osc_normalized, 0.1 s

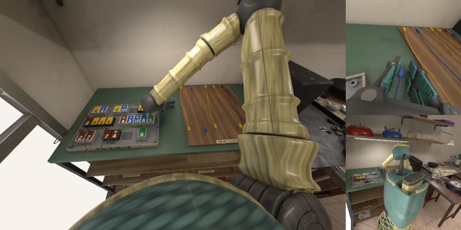R 665 -233 39, 51 -63 -59, -78 -63 0, 22. Base. Head -22 46. Camera 125 -31 527, 64 -26 -72, -38 -93 0

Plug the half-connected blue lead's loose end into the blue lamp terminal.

[0.001, -0.005, -0.021, 0.000, 0.000, 0.000, 0.61, 0.000, 0.000, 0.000, 0.000, 0.000]
